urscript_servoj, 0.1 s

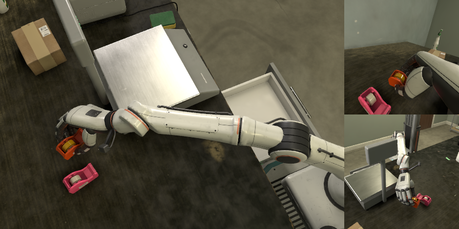R joints -57 54 41 -2 31 23, 526 831 873, -10 55 -83, 84 49 22, 39, tips 21 39 175, 29 101 178, 5 98 177, -18 95 173, -39 98 155. Torso joints 283. Camera 69 652 1912, 38 -14 -92, -39 -92 -2
servoj([-0.9983, 0.9464, 0.7115, -0.0390, 0.5424, 0.3963])
rq_move(182)
set_thumb([0.021, 0.039, 0.175])
set_index([0.029, 0.101, 0.178])
set_middle([0.005, 0.098, 0.177])
set_ring([-0.018, 0.095, 0.173])
set_little([-0.039, 0.098, 0.155])
set_torso([0.283])

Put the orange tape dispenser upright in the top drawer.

servoj([-0.9678, 0.8575, 0.7678, 0.0913, 0.6300, 0.1743])
rq_move(210)
set_thumb([0.026, 0.072, 0.164])
set_index([0.029, 0.079, 0.172])
set_middle([0.006, 0.088, 0.174])
set_ring([-0.018, 0.090, 0.171])
